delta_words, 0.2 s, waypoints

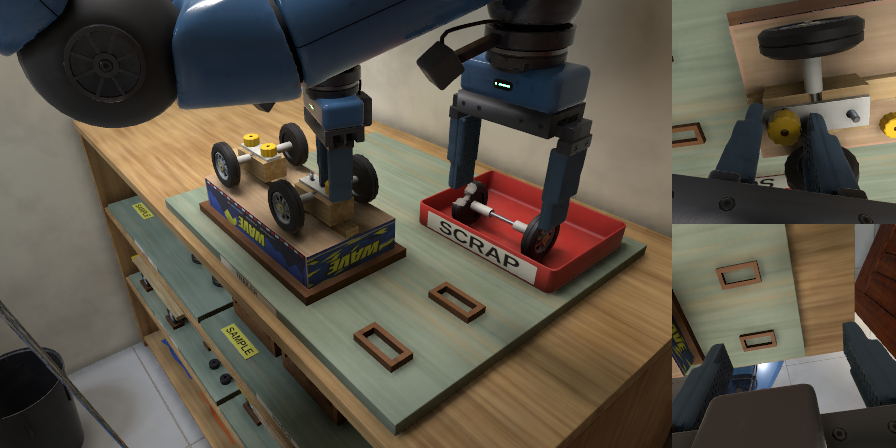R 153 232 434, 0 100 0, 60 0 -80, 94. L -11 303 602, 0 100 0, -30 0 95, 35. Base. Camera 1248, -2 52 86, 100 3 0

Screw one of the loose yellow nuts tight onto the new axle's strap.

R right 0 L up 1 ccw 27 B500500500
